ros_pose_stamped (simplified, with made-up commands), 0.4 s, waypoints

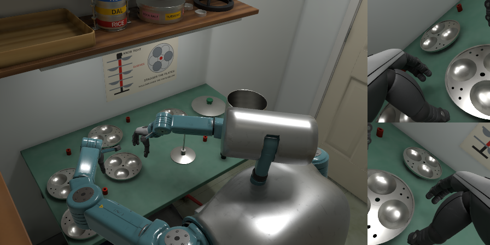R 695 -30 71, 1 15 -99, 100 -3 0, 70, tips 15 4 125, 21 89 126, 4 90 125. L 710 152 70, -2 -15 -99, -99 14 0, 70, tips 15 -5 124, 21 -89 126, 4 -89 125. Base. Camera -206 500 1042, 60 -51 -62, -61 -79 6
right_pose: {position: {x: 0.6951, y: -0.0295, z: 0.0709}, orientation: {x: -0.717, y: -0.693, z: -0.056, w: 0.053}}
right_gripper: {position: 0.0703}
right_thumb: {thumb_x: 0.0150, thumb_y: 0.0042, thumb_z: 0.1245}
right_index: {index_x: 0.0211, index_y: 0.0895, index_z: 0.1257}
right_middle: {middle_x: 0.0042, middle_y: 0.0896, middle_z: 0.1253}
left_pose: {position: {x: 0.7100, y: 0.1525, z: 0.0702}, orientation: {x: 0.655, y: -0.752, z: 0.049, w: 0.060}}
left_gripper: {position: 0.0699}
left_thumb: {thumb_x: 0.0152, thumb_y: -0.0046, thumb_z: 0.1242}
left_index: {index_x: 0.0211, index_y: -0.0895, index_z: 0.1257}
left_middle: {middle_x: 0.0042, middle_y: -0.0895, middle_z: 0.1253}
base: {forward: 0.0000, left: 0.0000, turn_left: 0.000}

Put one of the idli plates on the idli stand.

right_pose: {position: {x: 0.6978, y: -0.0253, z: 0.0210}, orientation: {x: -0.717, y: -0.693, z: -0.056, w: 0.053}}
right_gripper: {position: 0.0705}
right_thumb: {thumb_x: 0.0152, thumb_y: 0.0039, thumb_z: 0.1244}
right_index: {index_x: 0.0211, index_y: 0.0891, index_z: 0.1259}
right_middle: {middle_x: 0.0041, middle_y: 0.0898, middle_z: 0.1253}
left_pose: {position: {x: 0.7118, y: 0.1374, z: 0.0204}, orientation: {x: 0.655, y: -0.752, z: 0.049, w: 0.060}}
left_gripper: {position: 0.0701}
left_thumb: {thumb_x: 0.0153, thumb_y: -0.0043, thumb_z: 0.1242}
left_index: {index_x: 0.0211, index_y: -0.0891, index_z: 0.1259}
left_middle: {middle_x: 0.0042, middle_y: -0.0897, middle_z: 0.1253}
base: {forward: -0.0003, left: 0.0003, turn_left: 0.000}
